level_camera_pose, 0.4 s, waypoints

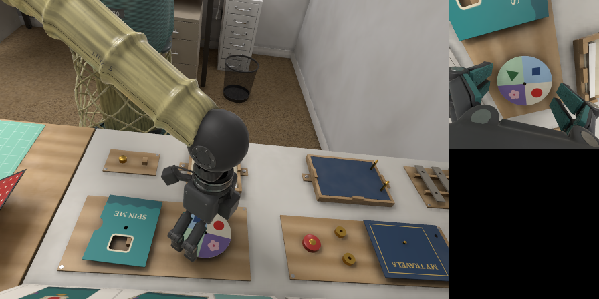R 28 507 299, 0 100 -1, 56 0 83, 112. Camera 540, 9 69 71, 99 -13 0
R507627325500600499556500583112

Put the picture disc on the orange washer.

R508630324500600499556501583112
